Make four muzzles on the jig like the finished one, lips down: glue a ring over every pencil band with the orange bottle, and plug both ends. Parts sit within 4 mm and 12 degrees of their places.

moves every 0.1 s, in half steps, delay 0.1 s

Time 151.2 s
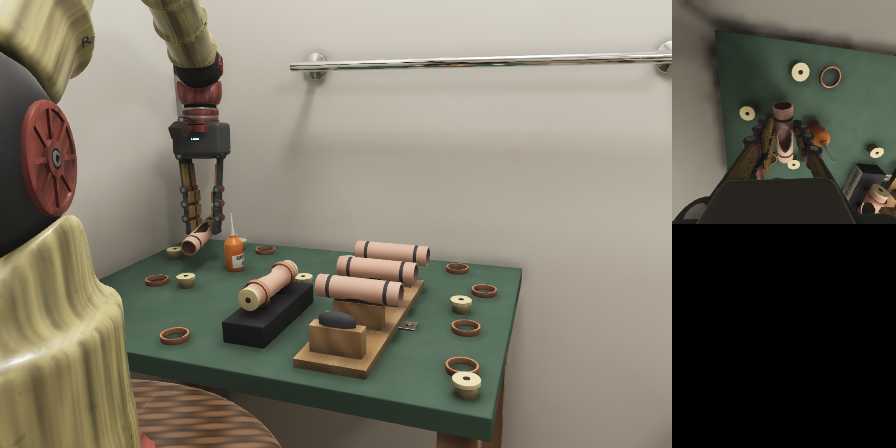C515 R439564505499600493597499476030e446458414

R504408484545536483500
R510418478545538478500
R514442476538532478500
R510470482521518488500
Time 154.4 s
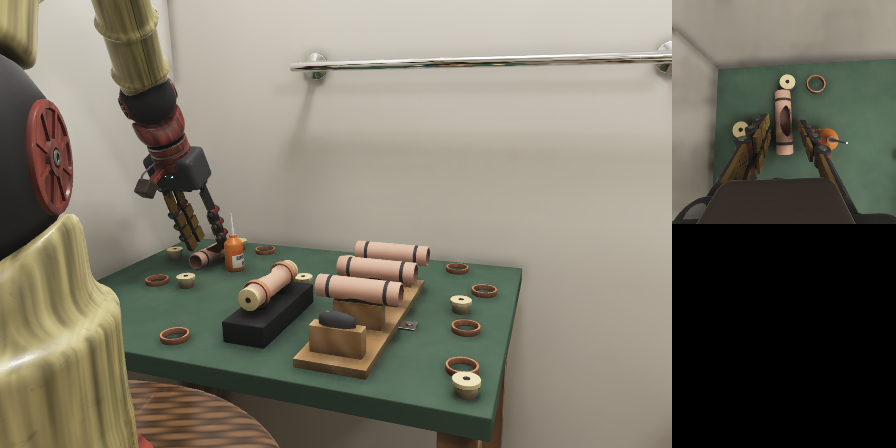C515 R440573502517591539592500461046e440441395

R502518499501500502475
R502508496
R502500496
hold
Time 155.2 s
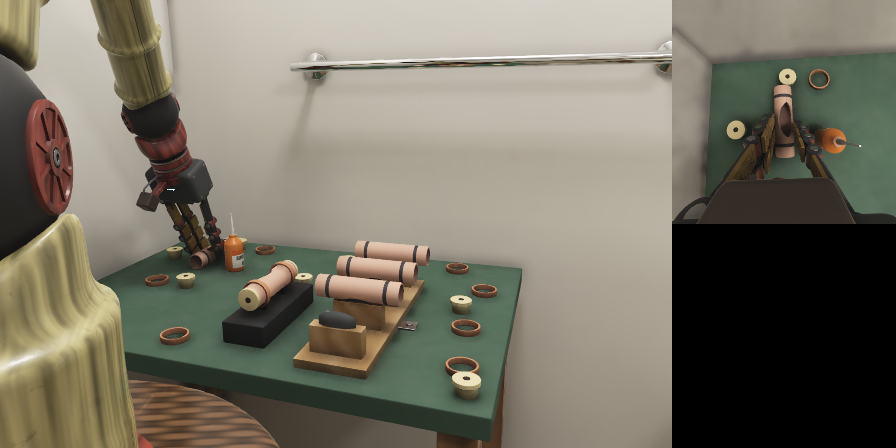C515 R440577502516591539592500461029e440444397

hold
hold
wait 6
R501496497
R501488497
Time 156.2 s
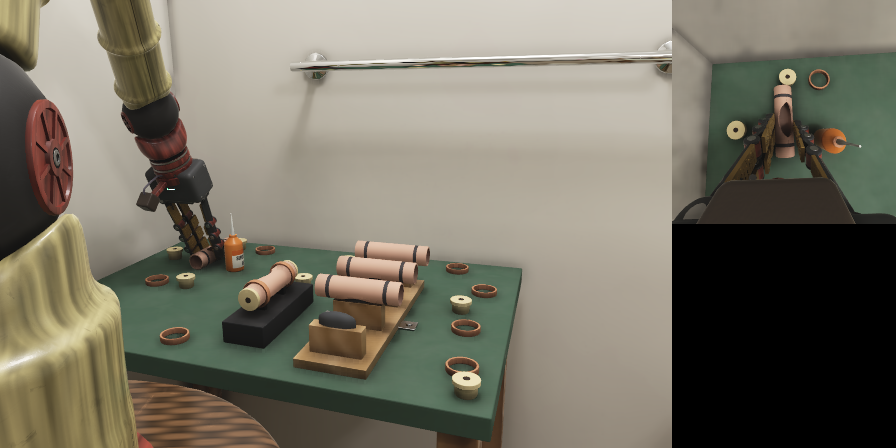C515 R440577502516591539592500461029e440444397

R503476498498502501500
R505448497490508503500
R507424496483514507500
R509396495474524515500
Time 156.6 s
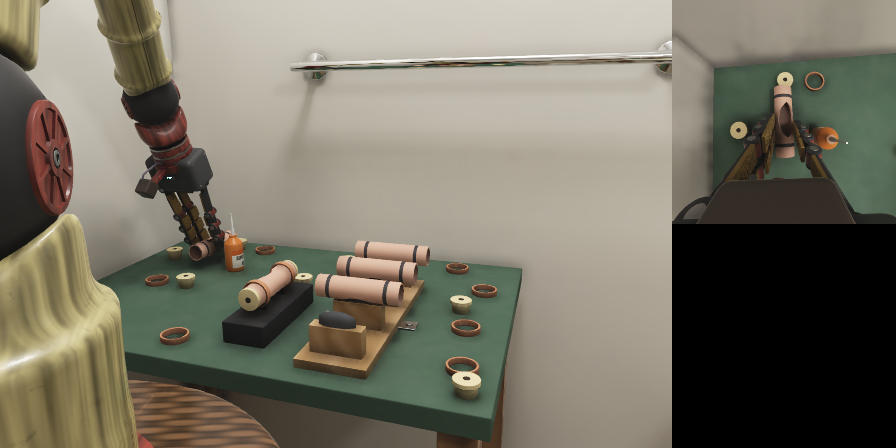C515 R441570502516592535591500458029e440441396

R511382491465532520500
R512376486461536528500
R518386471460540530500
R530406448464546533500
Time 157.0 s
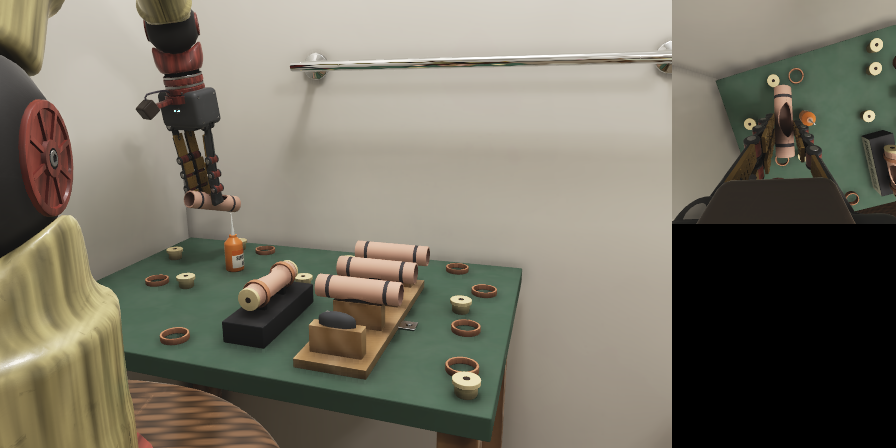C515 R443548499507599510579501439029e444436396

R540428421468550533500
R550458396472550535500
R556480382476550537500
R554500383477546539500
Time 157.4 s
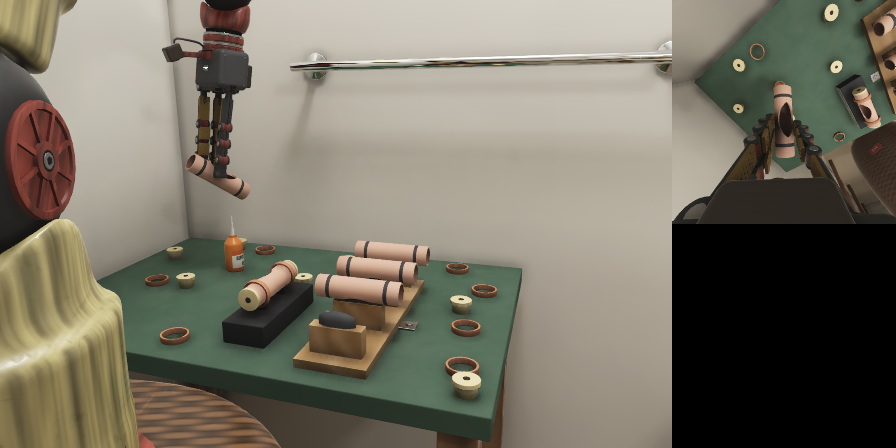C515 R451536483483598491554501416029e454431392

R549512395478540541500
R540528421480530544500
R528542449480522549500
R517552481482510552500
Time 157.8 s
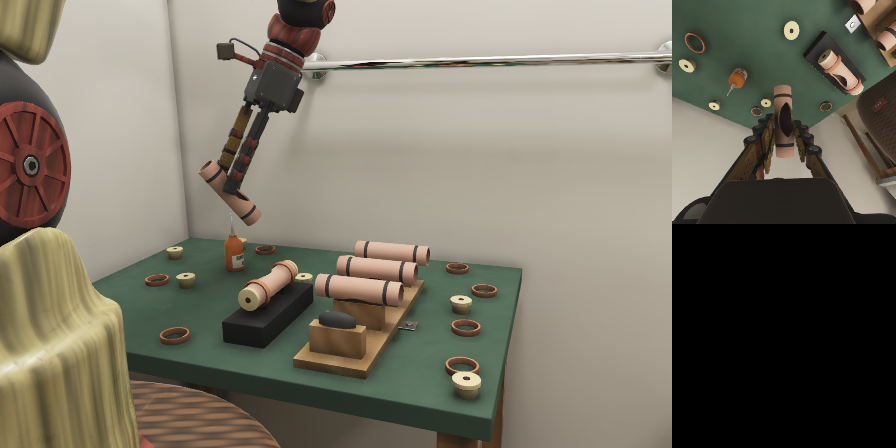C515 R460540464452587486530501405029e467427385

R508560502484504556500
R503566512484500556500
R499568514485500553500
R497562511489500544500
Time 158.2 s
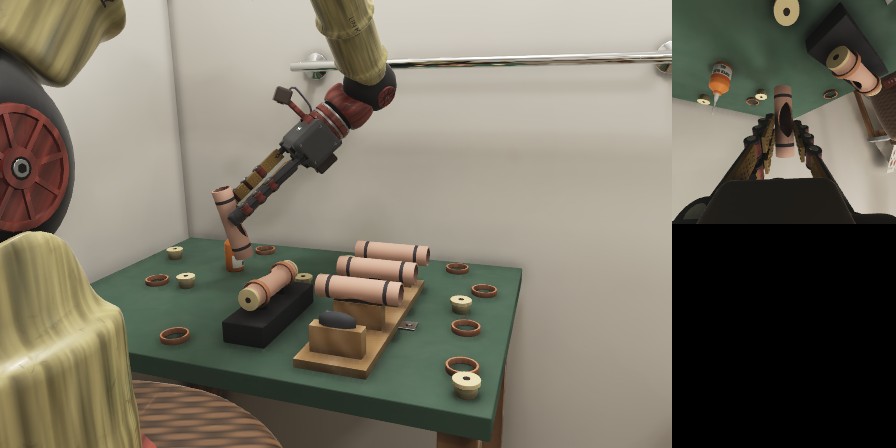C515 R462552465423560478528499404029e482446398

R497552506493500532500
R496534500497500518500
R496520498
hold
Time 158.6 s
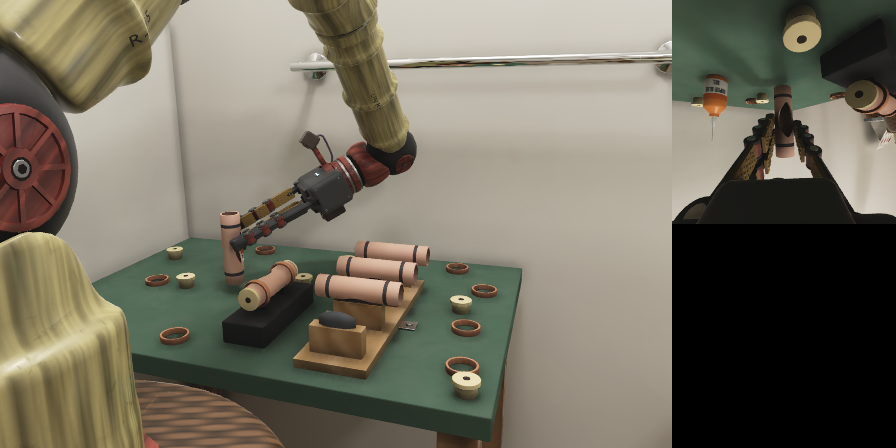C515 R461562467413542475528500404029e489466408

R499502498500502500500
hold
hold
hold
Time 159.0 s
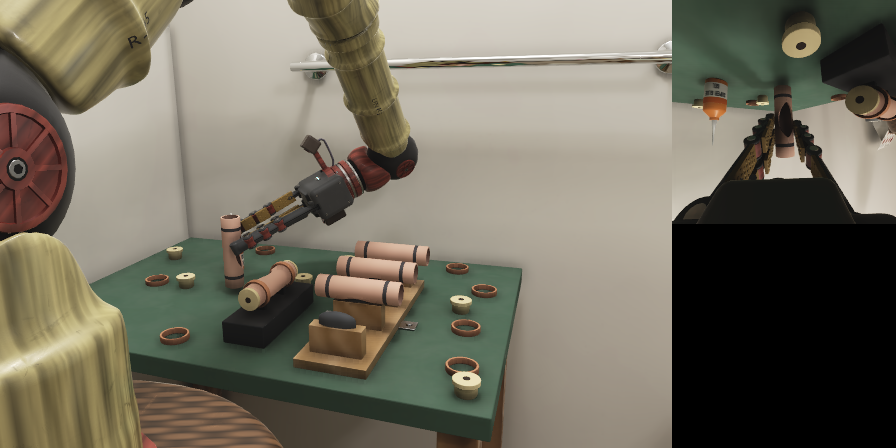C515 R462563467413542476527500404029e490468408

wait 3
R496496498
R495496499
hold
hold
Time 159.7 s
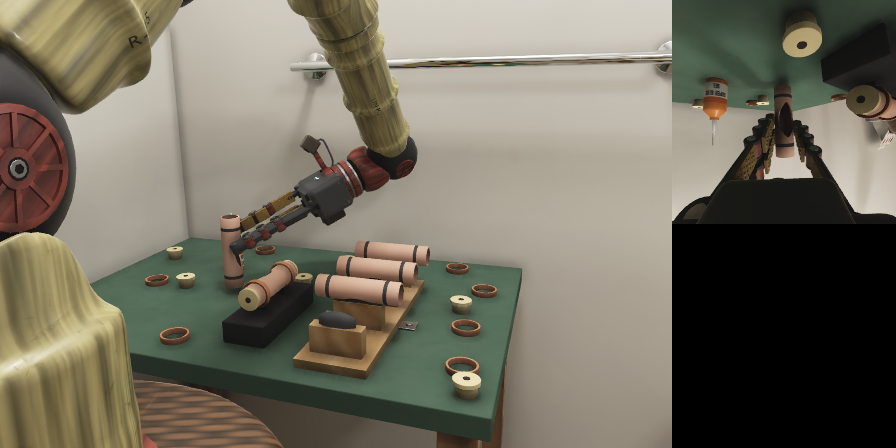C515 R461563467413542476527500404029e490467408

hold
R499502498
R497508499
R496512498
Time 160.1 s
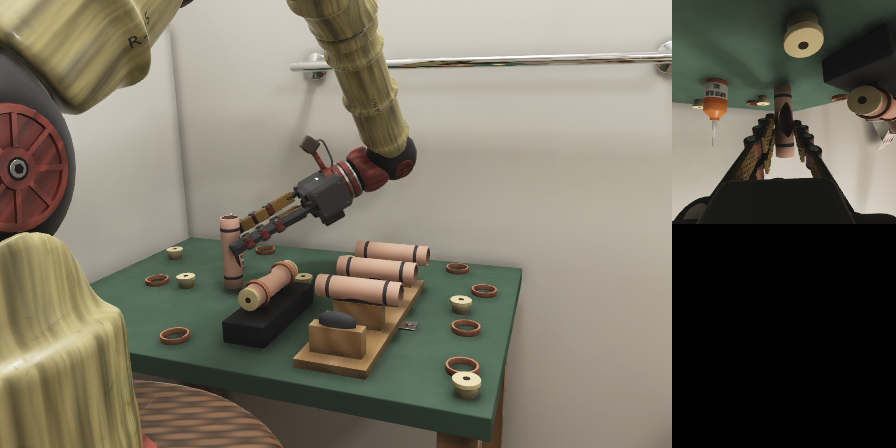C515 R461564467413542475527500404029e490468408

R496510498500500500515
hold
hold
hold
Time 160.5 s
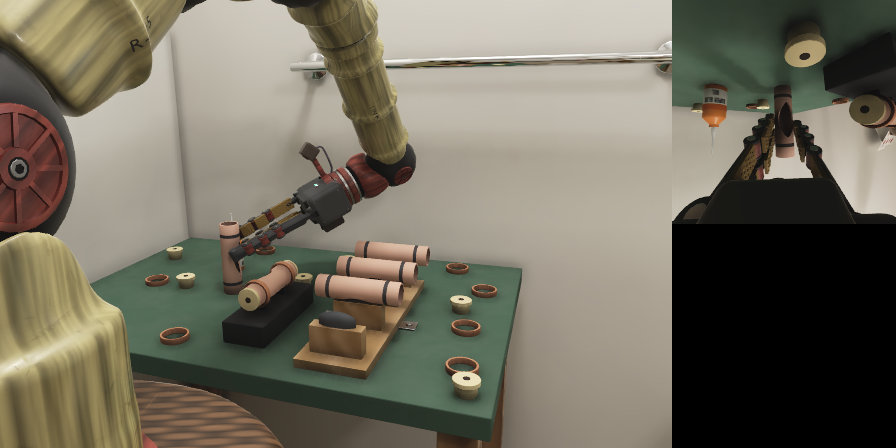C515 R461566467413542475527500404031e490470409

hold
hold
hold
R498496497503500494500
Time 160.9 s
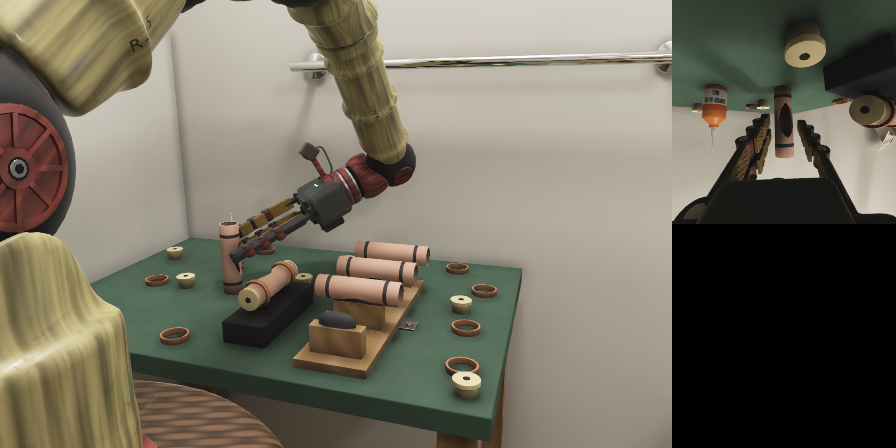C515 R461566467413542475527500404044e490470409

R496496498504500484500
R491492496509502467500
R488494495513504451500
R485492495516506437500
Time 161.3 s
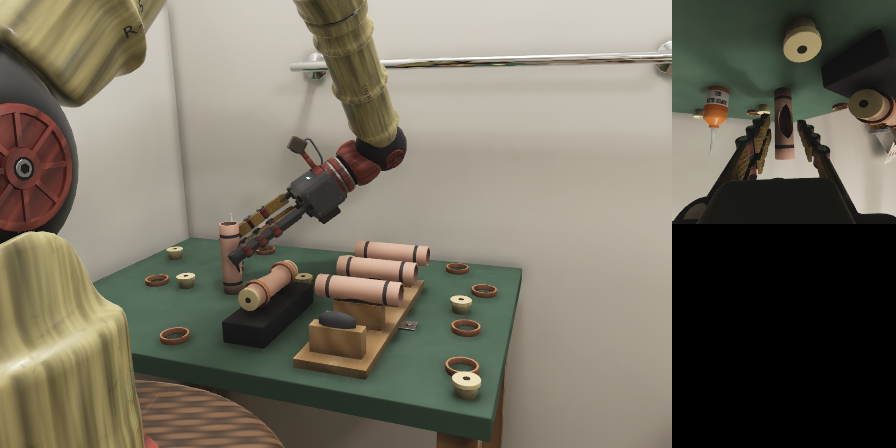C515 R460566467420556478526500403044e487463406

R487494494519506429500
R488496495518506424500
R489498497517506423500
R489500497515506422500
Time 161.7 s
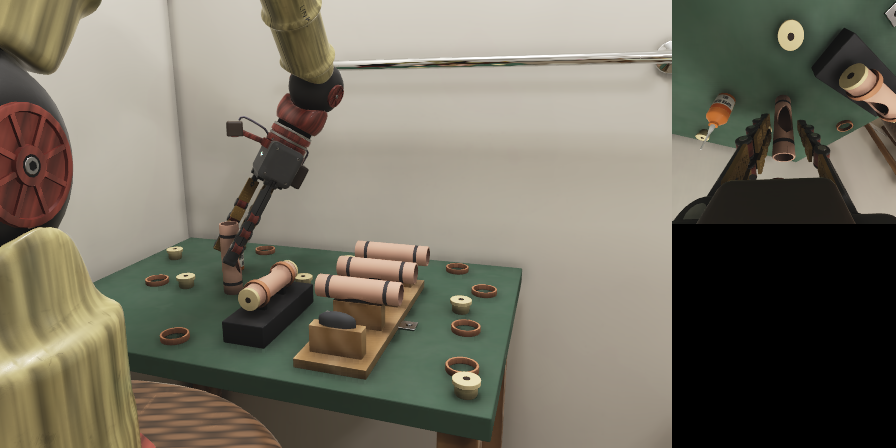C515 R458566466456589490521500402044e471440394

R489500497515504422500
R489502497514504425500
R490504499514506425500
R493506500514506425500
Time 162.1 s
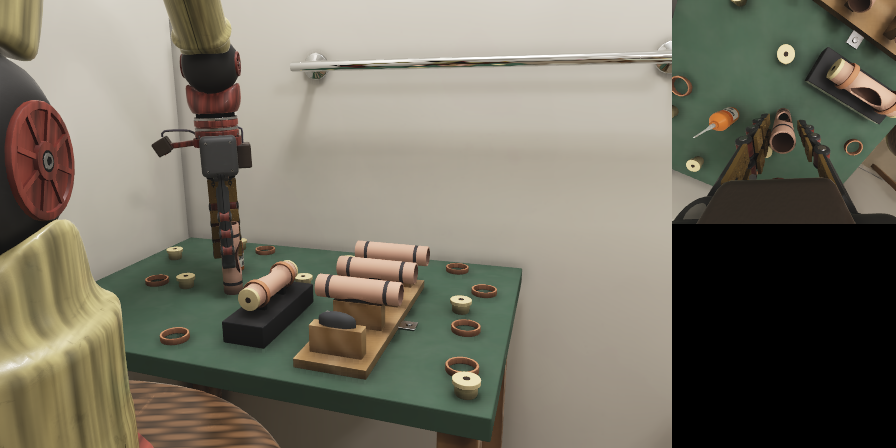C515 R456567465508600501518500402044e453429386

R496506500513506423500
R500504500511506428500
R503504501509506437500
R504502500507504452500
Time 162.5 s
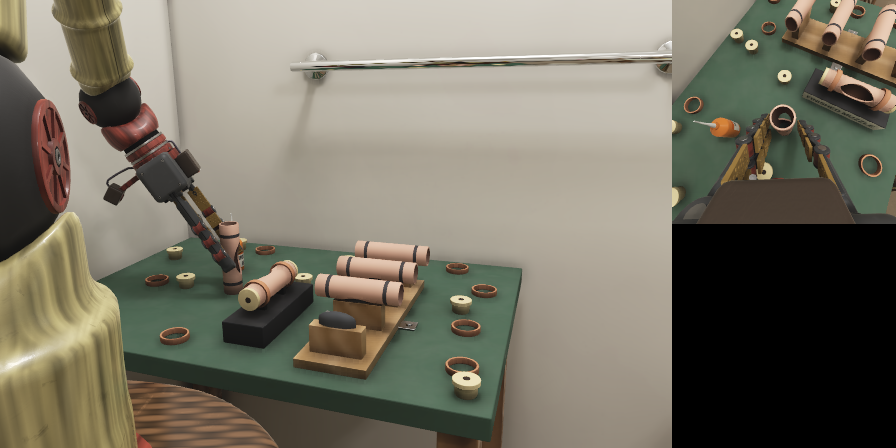C515 R455568466555583508514500401044e435434388

R503502498504502467500
R503496498502502483500
hold
hold
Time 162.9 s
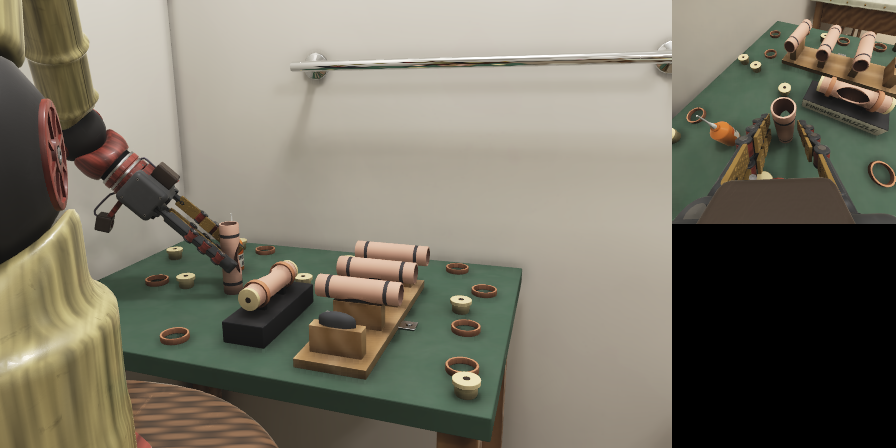C515 R455569466570571508512500401044e427442392

R503498498
hold
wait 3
R505498497
hold
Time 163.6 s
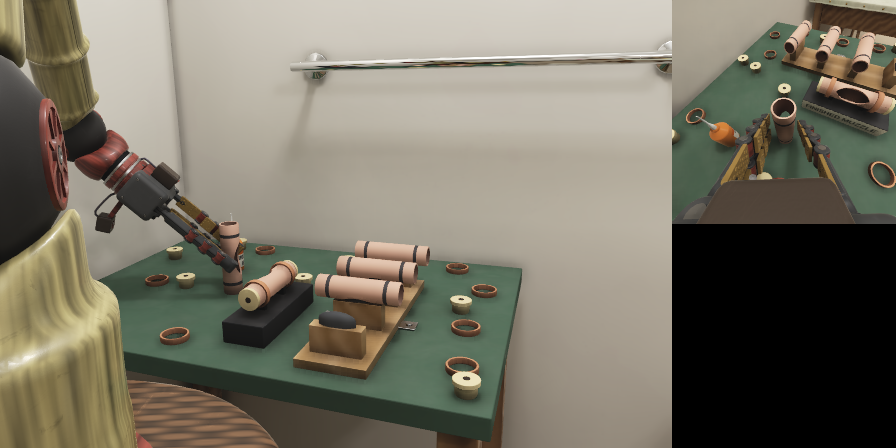C515 R455569466570571508512500401044e427442392

hold
R502496499
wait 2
R505496497
R508494498500500500477
R508496498
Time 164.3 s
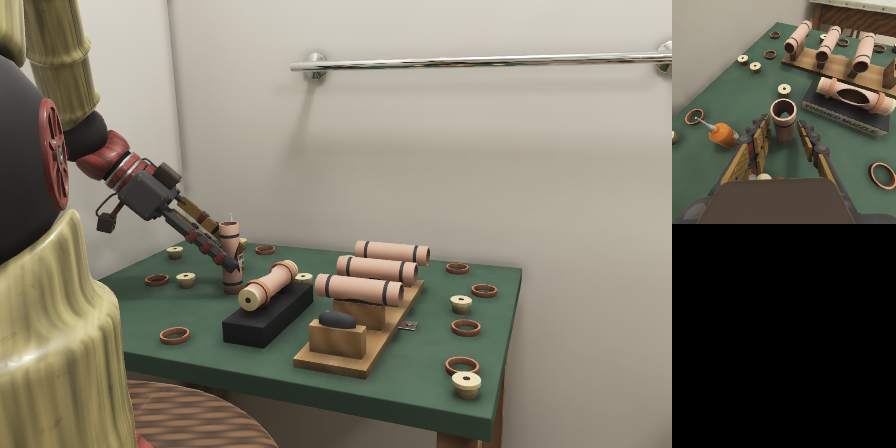C515 R455569466570571508512500401044e427442392

hold
R503498498
hold
hold
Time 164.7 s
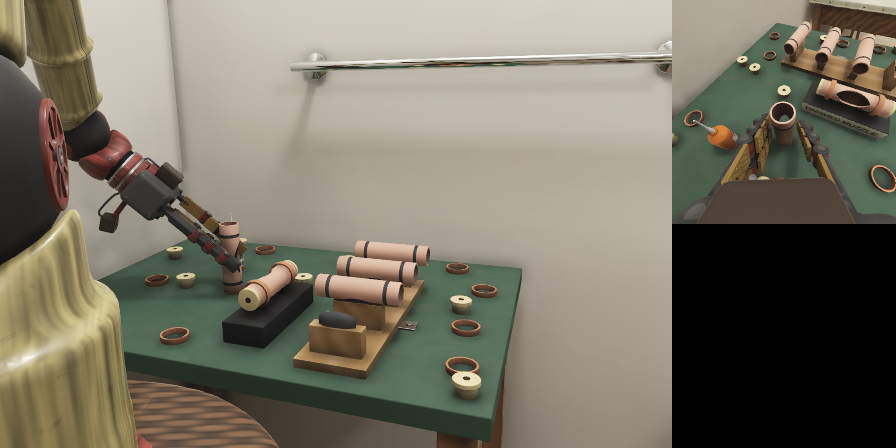C515 R456569466570571508512500401042e428442392

hold
hold
hold
hold
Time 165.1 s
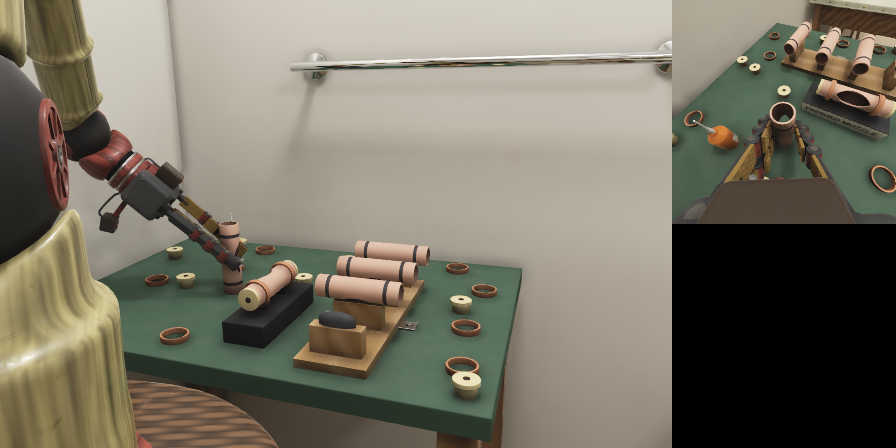C515 R456569466570571508512500401029e428442392

hold
R502496499501500502490
hold
hold
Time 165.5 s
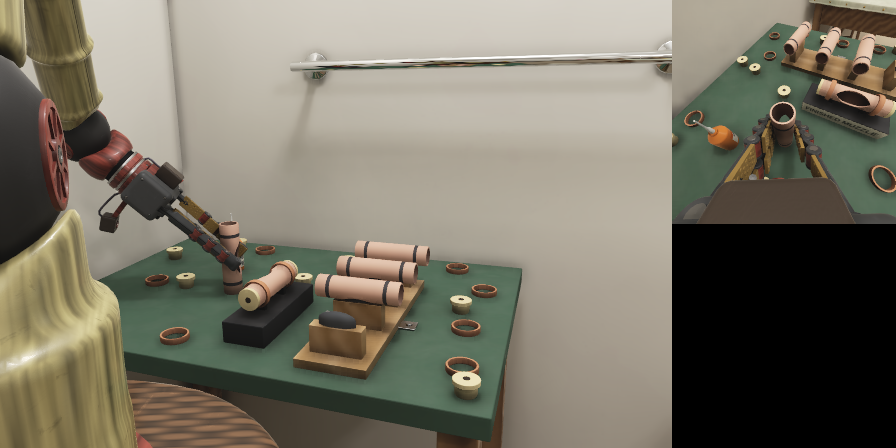C515 R456569466570571508512500401029e428442392

hold
hold
hold
R502490496
R502482496
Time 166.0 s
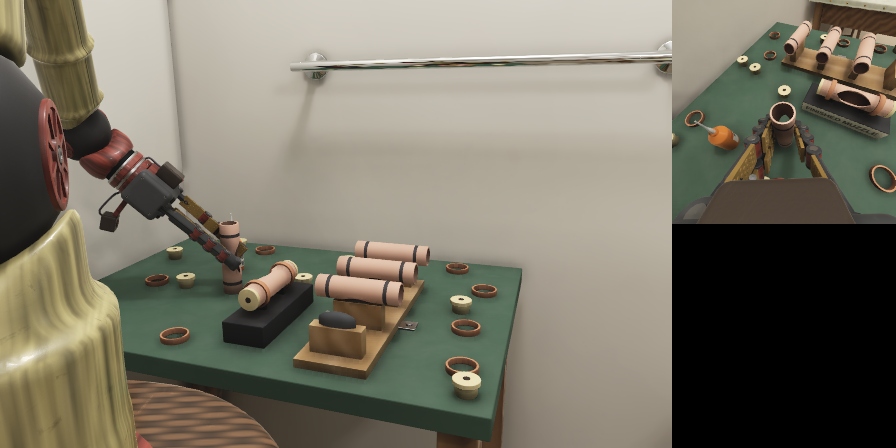C515 R456569466570571508512500401028e428441392

R507466489500502507500
R516454479498506517500
R527440468498510529500
R536436455496512541500
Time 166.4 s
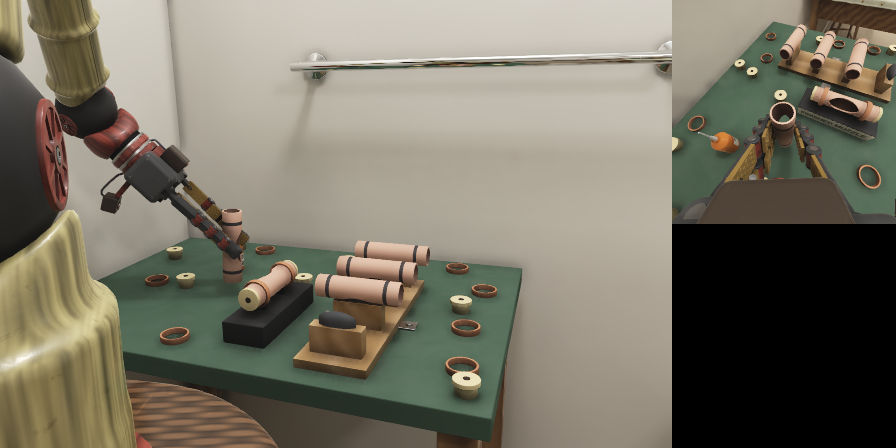C515 R457563464566574507510500401028e431436388

R543438447497516550500
R547444442498518552500
R549458437498518552500
R551470433501516553500
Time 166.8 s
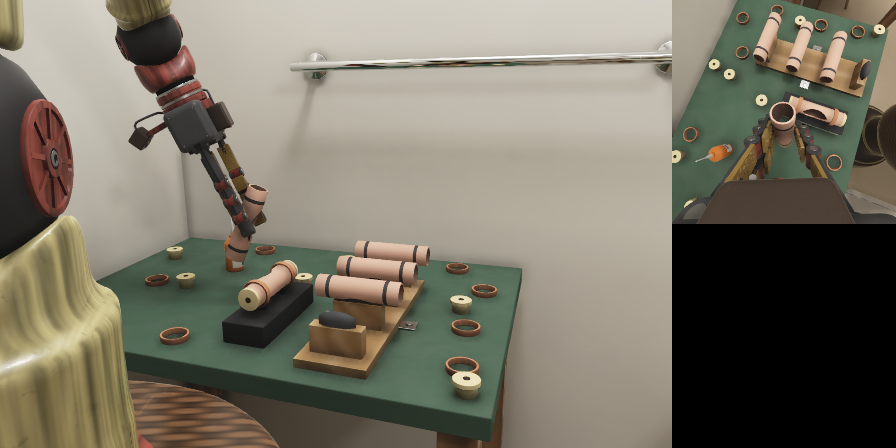C515 R467551452536593500499501400028e445421373

R554482429503516552500
R554490426504516551500
R554498426504516551500
R554500426507516552500
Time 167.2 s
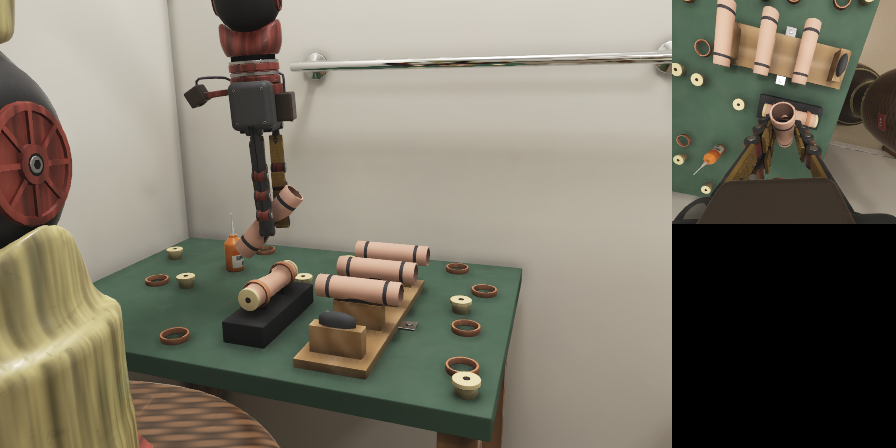C515 R477548438500600501487501401028e458413359

R553502425509516551500
R552504423509516548500
R549510425511516547500
R546516429511516547500
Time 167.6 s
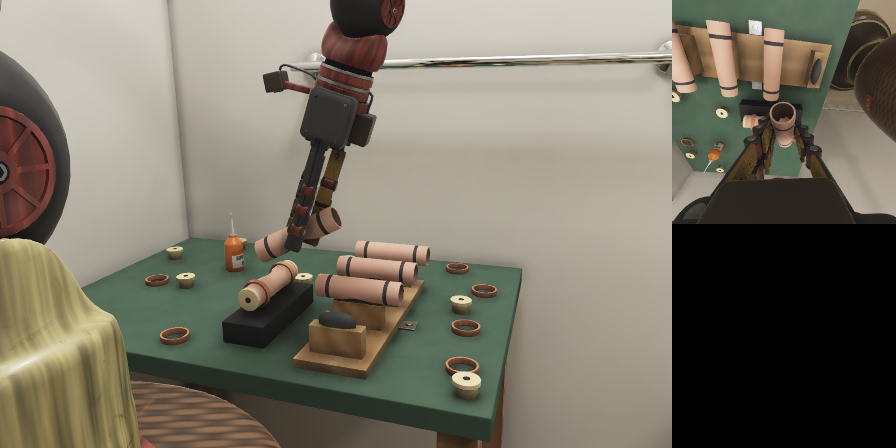C515 R488549423465593509476501403028e470412352

R544524433512514544500
R540530437513512541500
R530534448512510532500
R521534460509508523500
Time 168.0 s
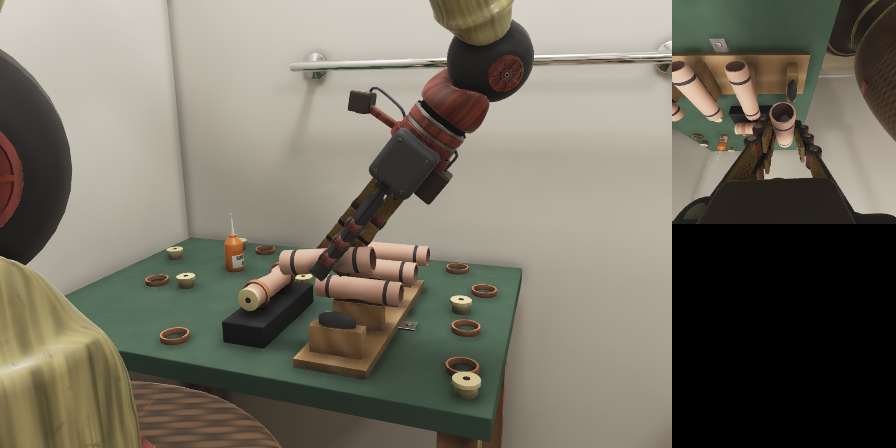C515 R497554410440577522466500406028e487419351

R509528476504504511500
R501520490
R499510498500500500500
hold
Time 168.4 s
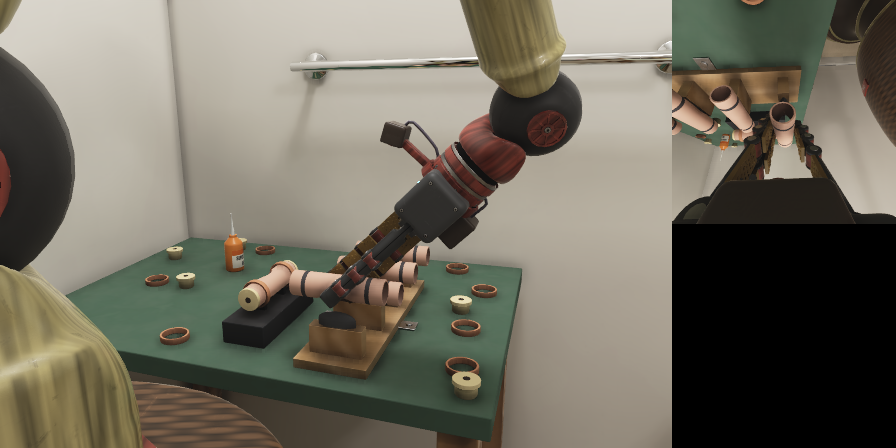C515 R499560406434571526463500407028e497425351

hold
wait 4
R496496498
R495496499
hold
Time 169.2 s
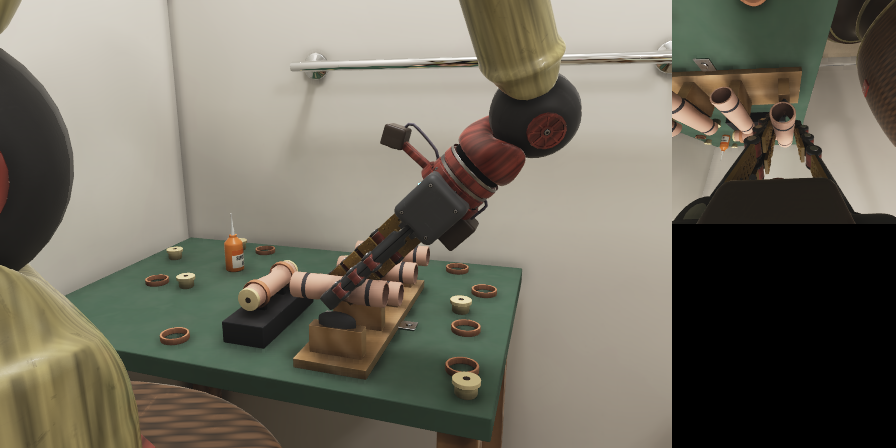C515 R499560406434571526463500407028e497425352

hold
hold
R496506498499500498500
R495514499497500495500
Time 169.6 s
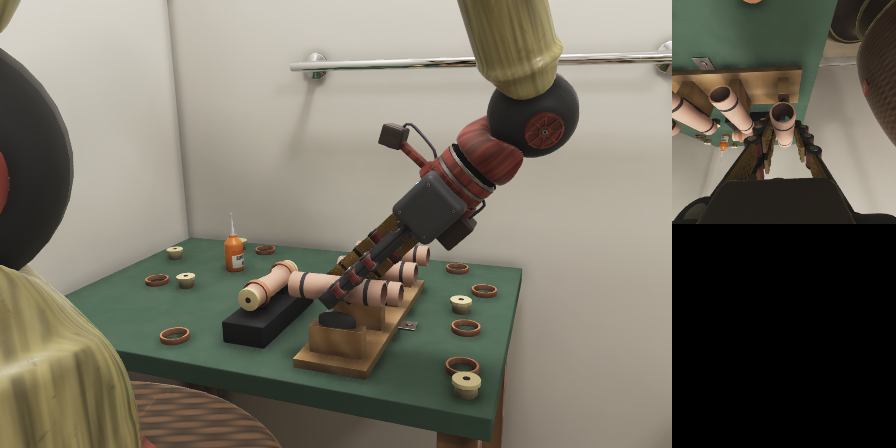C515 R499560407435571526463500407028e497425352

R495524499
R495530499
R495534499
R493530500
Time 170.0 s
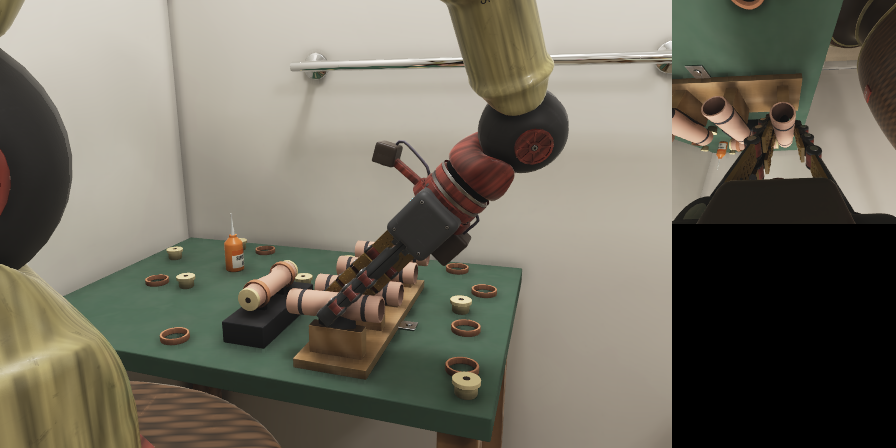C515 R498566407436573525463500407029e498427354

R490530499
R488528500499500498500
R487524498
hold
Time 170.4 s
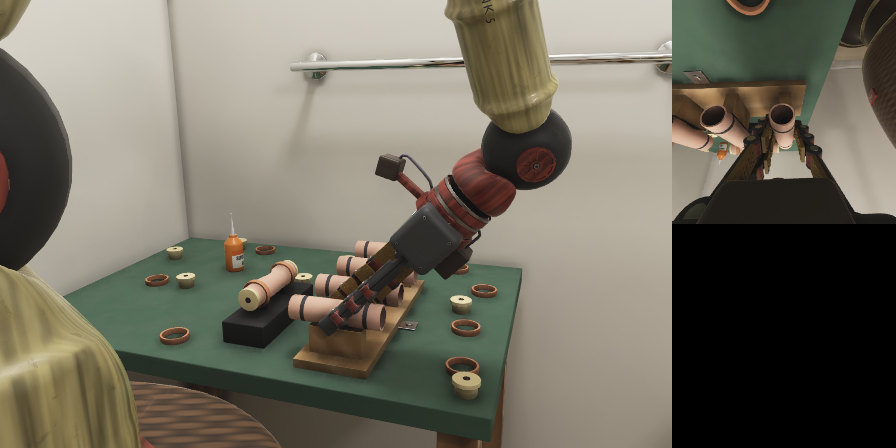C515 R499568407435571527463501407029e501430355

hold
R492508498
R497500499495500496517
R497498499
hold
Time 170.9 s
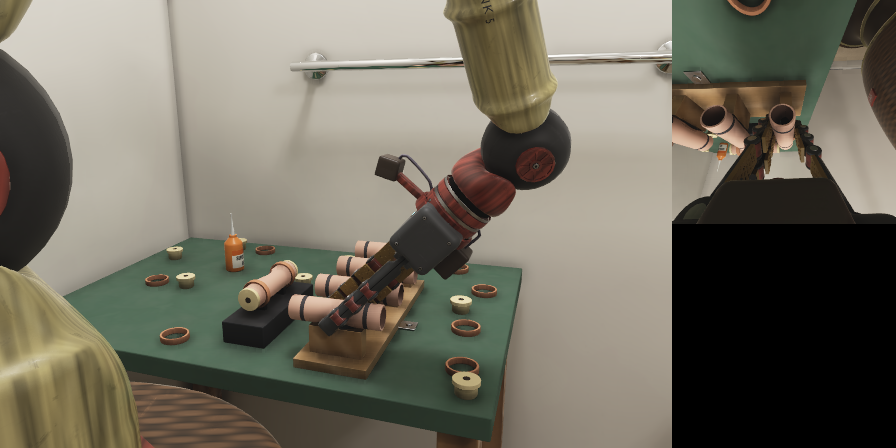C515 R499569407435572526463501407028e501430355

hold
hold
hold
hold
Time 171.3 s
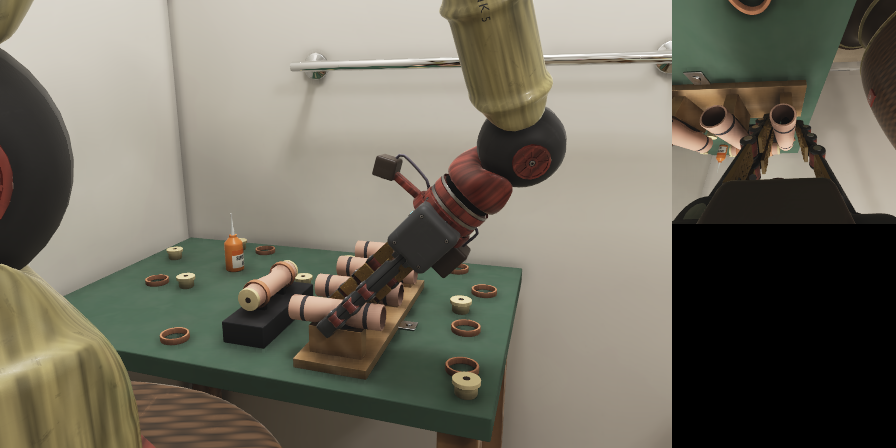C515 R498569408436573525463500407039e500429355

hold
R499494498500500500506
R499488498
R499476498
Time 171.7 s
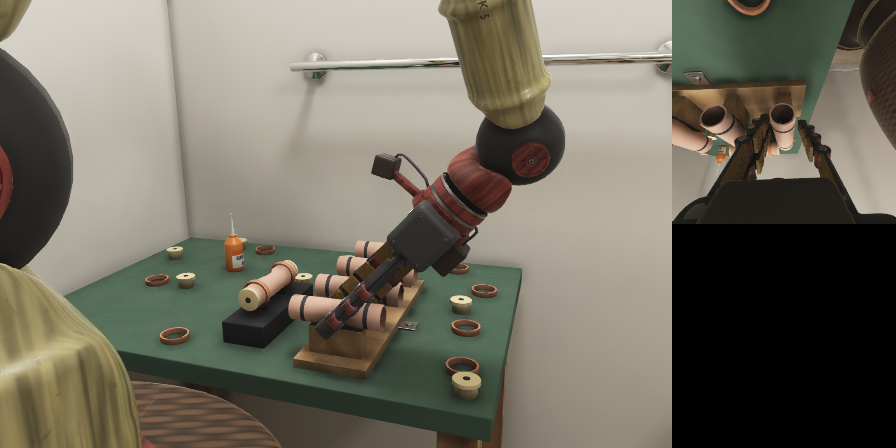C515 R498569407436573525463500407045e500429355

R498452504502500503500
R494430513503498505500
R486422536504494511500
R477430560505492516500
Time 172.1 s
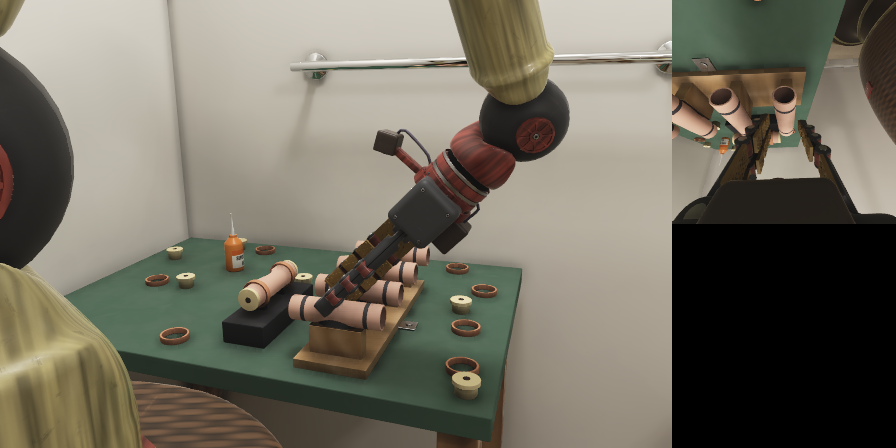C515 R498560409435572526463500407045e496425353

R467452594508490521500
R459476617509488523500
R453494629508488525500
R449500634508490525500
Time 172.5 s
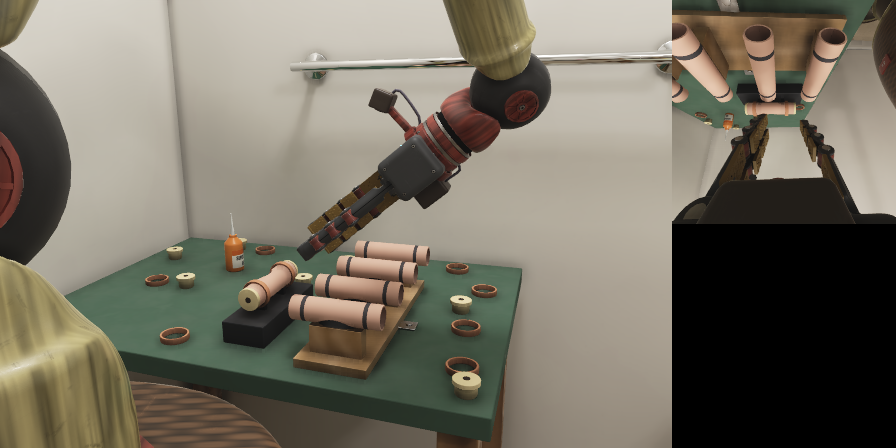C515 R492550426425562523470500405051e496428362

R447502635508490525500
R447502635509490523500
R448504637507492524500
R450510636507492524500
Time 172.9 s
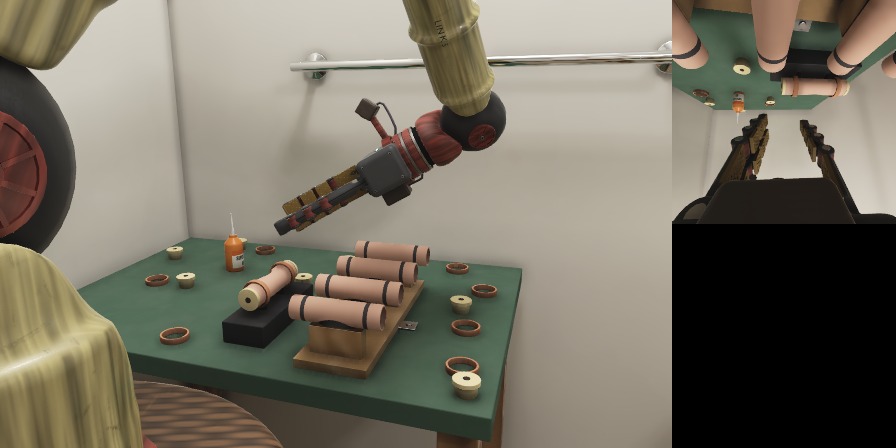C515 R482551454414548518479499402051e499442382

R451522631507492524500
R452532621507494524500
R457548597505496520500
R464560570504498514500
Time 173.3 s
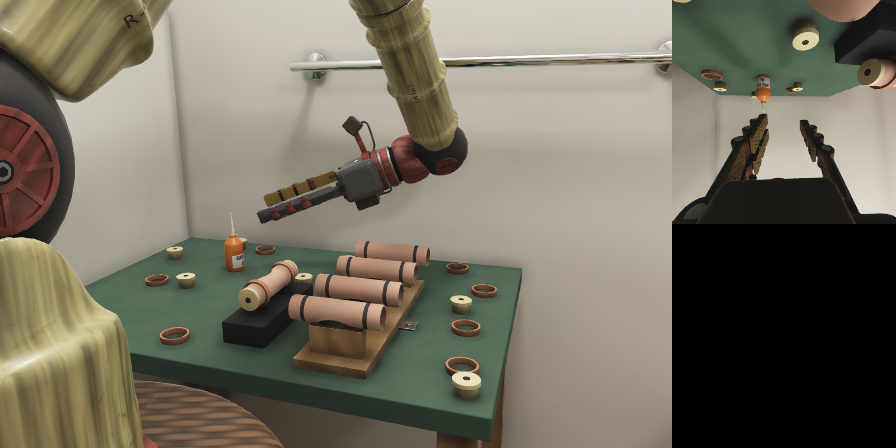C515 R473555481406533513486500401051e498464401

R474562538502500508500
R481558516
R489542502
R494528497
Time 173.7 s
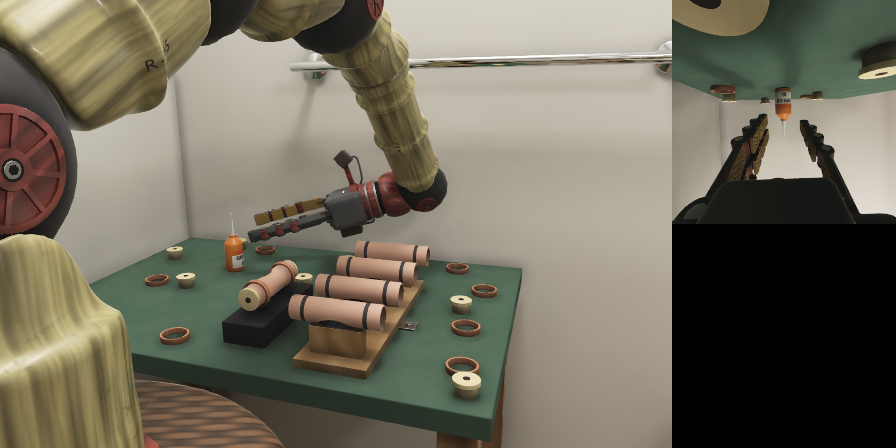C515 R467567491404526511489500401051e498482410

hold
R497504499500500500500
hold
hold
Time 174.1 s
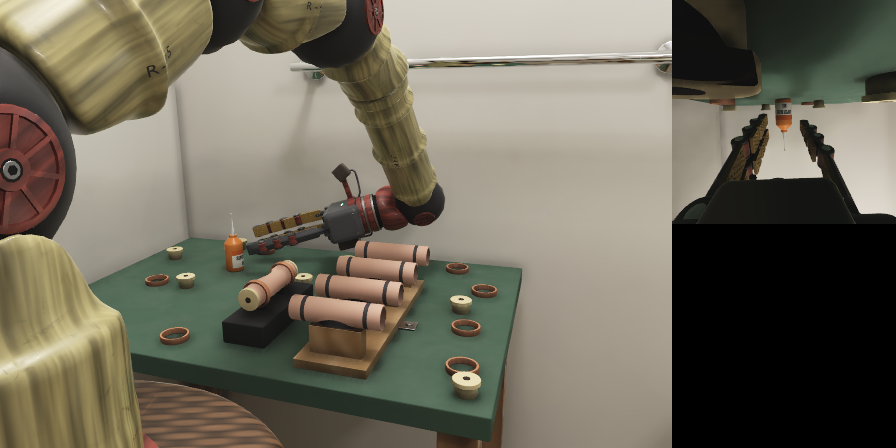C515 R467571491404526512488500401051e498485410

hold
hold
R488498500
R478502501
R467506503
